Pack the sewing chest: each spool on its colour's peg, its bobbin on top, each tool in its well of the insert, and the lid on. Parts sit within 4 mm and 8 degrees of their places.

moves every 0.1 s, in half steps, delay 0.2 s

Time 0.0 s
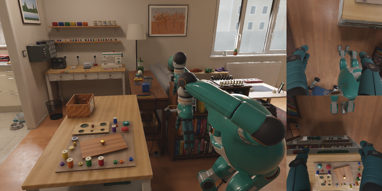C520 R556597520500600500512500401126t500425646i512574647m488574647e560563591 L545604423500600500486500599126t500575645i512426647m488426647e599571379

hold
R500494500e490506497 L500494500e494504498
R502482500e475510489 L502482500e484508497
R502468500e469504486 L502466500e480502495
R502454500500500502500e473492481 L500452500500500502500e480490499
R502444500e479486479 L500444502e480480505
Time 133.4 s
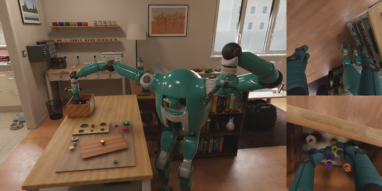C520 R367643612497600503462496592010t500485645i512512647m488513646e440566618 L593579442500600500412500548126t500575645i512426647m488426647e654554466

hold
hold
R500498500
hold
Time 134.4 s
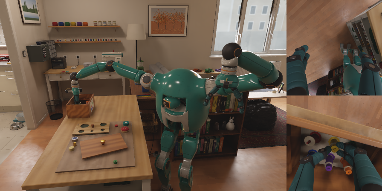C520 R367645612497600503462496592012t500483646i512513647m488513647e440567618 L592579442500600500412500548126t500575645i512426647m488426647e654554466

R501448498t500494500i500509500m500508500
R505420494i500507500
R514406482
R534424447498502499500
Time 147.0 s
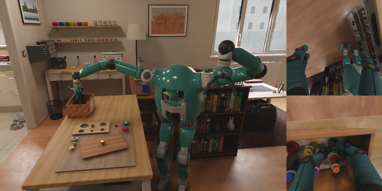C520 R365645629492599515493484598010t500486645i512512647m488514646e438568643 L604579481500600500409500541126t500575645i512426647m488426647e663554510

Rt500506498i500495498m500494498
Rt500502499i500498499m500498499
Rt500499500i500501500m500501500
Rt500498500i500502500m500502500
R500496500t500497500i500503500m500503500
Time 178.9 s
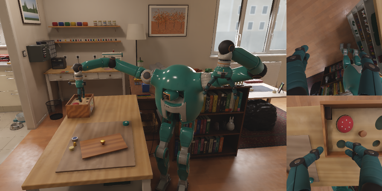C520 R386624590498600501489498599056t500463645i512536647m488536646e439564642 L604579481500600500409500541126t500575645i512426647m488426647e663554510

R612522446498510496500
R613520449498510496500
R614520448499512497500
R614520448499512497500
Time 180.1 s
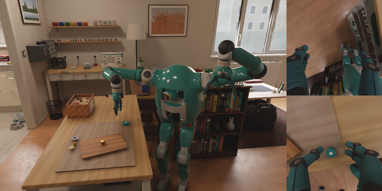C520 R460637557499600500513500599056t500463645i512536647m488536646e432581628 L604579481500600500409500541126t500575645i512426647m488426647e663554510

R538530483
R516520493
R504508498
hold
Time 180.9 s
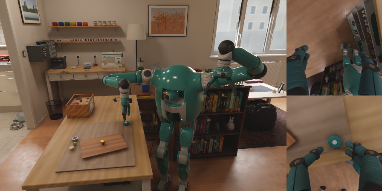C520 R472644551500600500514500599056t500463645i512536647m488536646e432594613 L604579481500600500409500541126t500575645i512426647m488426647e663554510

R498542499
R498536499
R500526500
R500514500
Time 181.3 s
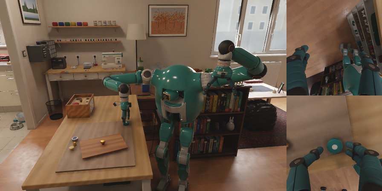C520 R471652551501600500515500599056t500463645i512536647m488536646e432597614 L604579481500600500409500541126t500575645i512426647m488426647e663554510

hold
R500500500
hold
Rt500504500i500496500m500496500
Rt500505500i500495500m500495500
R502500501t500505500i500495500
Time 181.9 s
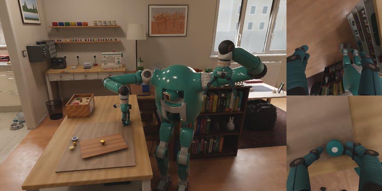C520 R471655551500600500515500599056t500463645i512536647m488536646e432599614 L604579481500600500409500541126t500575645i512426647m488426647e663554510

Rt500505500i500495500m500495500
Rt500505500i500495500m500495500
Rt500505500i500495500m500495500
Rt500505500i500495500m500495500
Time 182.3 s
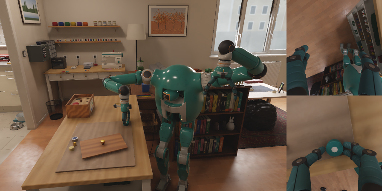C520 R471655551500600500515500599044t500469646i512530647m488531646e432599614 L604579481500600500409500541126t500575645i512426647m488426647e663554510

Rt500501500i500499500m500499500
Rt500505498i500497499m500497499
Rt500509497i500494498m500494498
Rt500512497i500492498m500492498
Ri500492498m500492498
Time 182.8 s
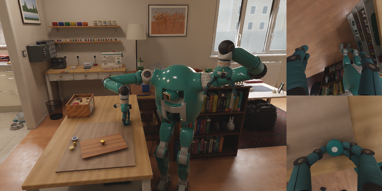C520 R471655551500600500515500599039t500472645i512527647m488528647e432599614 L604579481500600500409500541126t500575645i512426647m488426647e663554510

R500496500i500491498m500492498
R497480501
R491462506
R465456528500502500500
R436458548500506500500
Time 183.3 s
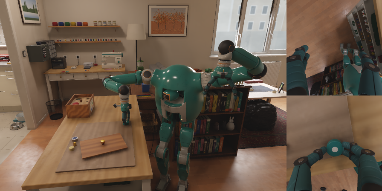C520 R471653551501600500515500599037t500473645i512527646m488528646e432598614 L604579481500600500409500541126t500575645i512426647m488426647e663554510

R414462565500512500500
R400464572500516500500
R395462577500520500500
R396462575499524502500e573344572
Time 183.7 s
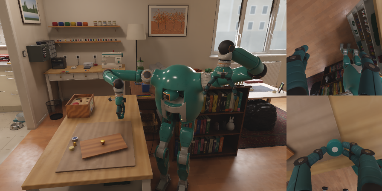C520 R459644561500600500520500598037t500473645i512527646m488528646e432583630 L604579481500600500409500541126t500575645i512426647m488426647e663554510

R395460577499526502500e572380551
R395460577499526502500e560420539
R394462578501526503500e548448529
R394464578502524501500
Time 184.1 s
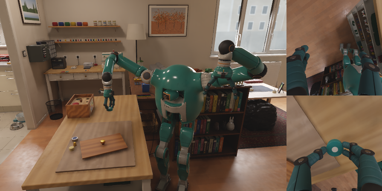C520 R440637575500600500533500594037t500473645i512527646m488528646e446552647 L604579481500600500409500541126t500575645i512426647m488426647e663554510

R397464578500524500500
R397462578500526500500
R398464579502524501500
R397464578502524501500
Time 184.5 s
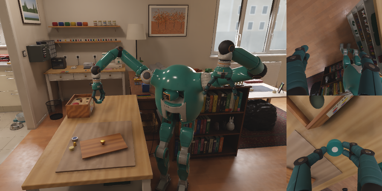C520 R414628594501600500553500585037t500473645i512527646m488528646e454544652 L604579481500600500409500541126t500575645i512426647m488426647e663554510

R398466576502524501500
R397466578502526501500
R401470573502524501500
R405476571501520503500
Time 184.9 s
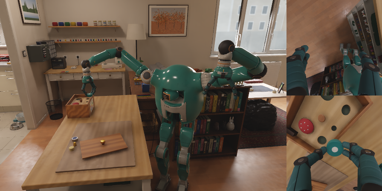C520 R392620611501600500568500574037t500473645i512527646m488528646e452546652 L604579481500600500409500541126t500575645i512426647m488426647e663554510

R414498565501514503500
R422524558501510503500
R445546541502508501500
R471552520
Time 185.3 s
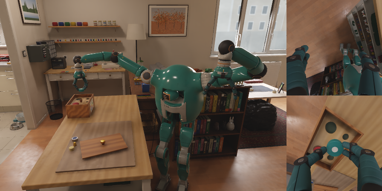C520 R372615626500600500578500563037t500473645i512527646m488528646e443556647 L604579481500600500409500541126t500575645i512426647m488426647e663554510

R489534507
hold
R500500500
hold
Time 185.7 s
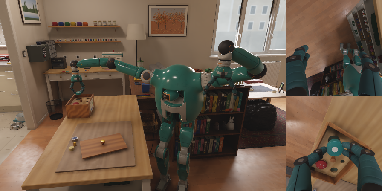C520 R364624632501600500580500560037t500473645i512527646m488528646e438567643 L604579481500600500409500541126t500575645i512426647m488426647e663554510

hold
hold
R499516495502494501500
R498532492503490499500
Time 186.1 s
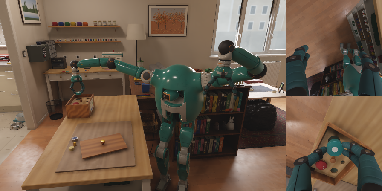C520 R364625632500600500580500560037t500473645i512527646m488528646e438567643 L604579481500600500409500541126t500575645i512426647m488426647e663554510

R498540492504490498500
R499540495503494499500
R499534497
R500526500
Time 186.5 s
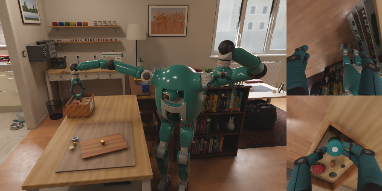C520 R364631630501600502576498565037t500473645i512527646m488528646e437569642 L604579481500600500409500541126t500575645i512426647m488426647e663554510

R500522500
R500518500
hold
R500502500
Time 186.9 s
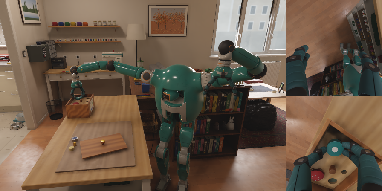C520 R364637630501600502576498565037t500473645i512527646m488528646e437571642 L604579481500600500409500541126t500575645i512426647m488426647e663554510

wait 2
Rt500505499i500496499m500496499
Rt500499500i500499500m500499500
Rt500498500i500502500m500502500
R500498500t500497500i500503500m500503500
R500476500i500503500m500503500
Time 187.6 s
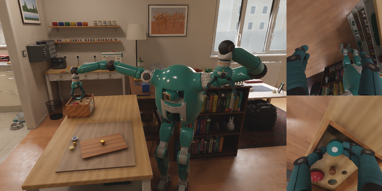C520 R364637630500600502576498565039t500471645i512527646m488528646e436571642 L604579481500600500409500541126t500575645i512426647m488426647e663554510

R504452493498498499500t500498500
R517446464498496499500t500498500
R533456426500490500500i500501500
R545474399500482500500
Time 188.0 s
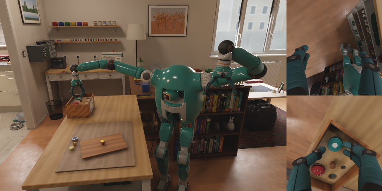C520 R364631629501600502575498566044t500469645i512530646m488531646e437569642 L604579481500600500409500541126t500575645i512426647m488426647e663554510

R550492383500474500500
R554502376498466499500
R554502376498462499500
R555502379498462499500
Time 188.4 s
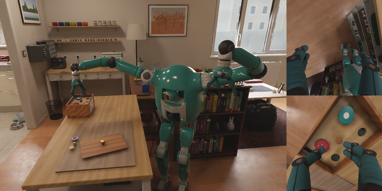C520 R374626606500600502564498577046t500468645i512531646m488531646e439564643 L604579481500600500409500541126t500575645i512426647m488426647e663554510

R556502377498462499500
R553502378498462499500e480544448
R553502378498462499500
R554500376498460499500
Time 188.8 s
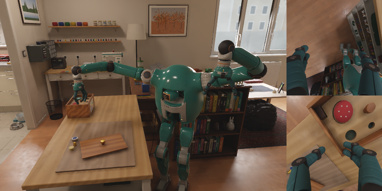C520 R386627580500600502539499592046t500468645i512531646m488531646e435572637 L604579481500600500409500541126t500575645i512426647m488426647e663554510

R555502379500462500500
R556502377499462502500
R555504379498462499500
R554510381498462499500
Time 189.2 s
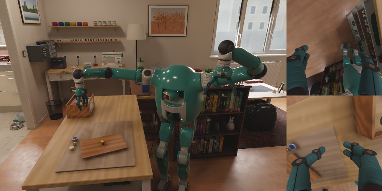C520 R398627553500600501511499599046t500468645i512531646m488531646e432581620 L604579481500600500409500541126t500575645i512426647m488426647e663554510

R551520386500466500500
R544540400499476502500
R533558422499484502500
R518562455
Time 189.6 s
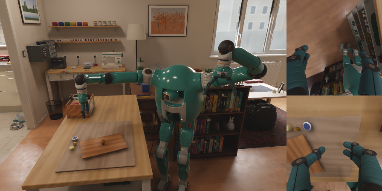C520 R409631528501600501485499599046t500468645i512531646m488531646e434587598 L604579481500600500409500541126t500575645i512426647m488426647e663554510

R507550481498496499500
R502530497
hold
hold
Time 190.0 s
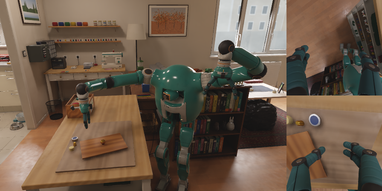C520 R412641519500600501479500598046t500468645i512531646m488531646e438593588 L604579480500600500409500541126t500575645i512426647m488426647e663554510

R500500500
B501500500
B504503497
B509508492
B516513487
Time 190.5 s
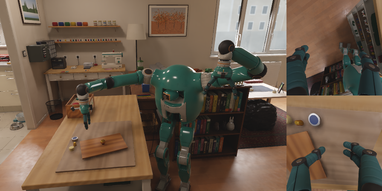C520 R412643519501600500479500598046t500468645i512531646m488531646e438593588 L604579480500600500409500541126t500575645i512426647m488426647e663554510

B523518482
B530523477
B535527473
B539530470
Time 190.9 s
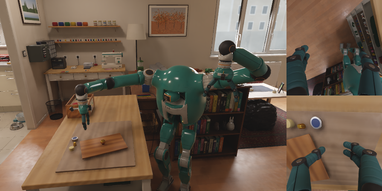C520 R411643517500600500483500599046t500468645i512531646m488531646e439593585 L600579470500600500411500545126t500575645i512426647m488426647e661554498

B542532468
B544533465
B546534464
B546535464
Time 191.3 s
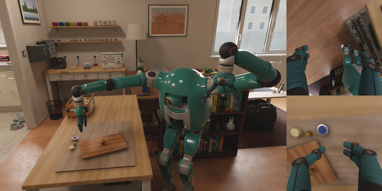C520 R407643511500600500493500600046t500468645i512531646m488531646e441593577 L591579446500600500415500553126t500575645i512426647m488426647e655554471

B545534465
B543532466
B540530469
B536527472
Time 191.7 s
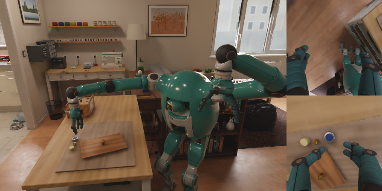C520 R402643505500600500503500600046t500468645i512531646m488531646e443593567 L578579420500600500422500562126t500575645i512426647m488426647e644554438

B531524476
B525520480
B518515485
B511509491
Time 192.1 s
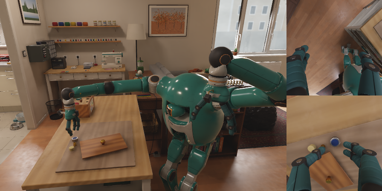C520 R397643500501600500512500599046t500468645i512531646m488531646e443593559 L566579402500600500427500568126t500575645i512426647m488426647e632554413

hold
hold
hold
hold
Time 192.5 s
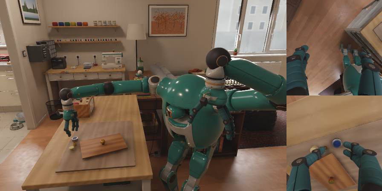C520 R396643499501600500514500599046t500468645i512531646m488531646e444593556 L562579397500600500429500570126t500575645i512426647m488426647e628554405

hold
R504516501500502500500
R509532506
R507544505500502500500
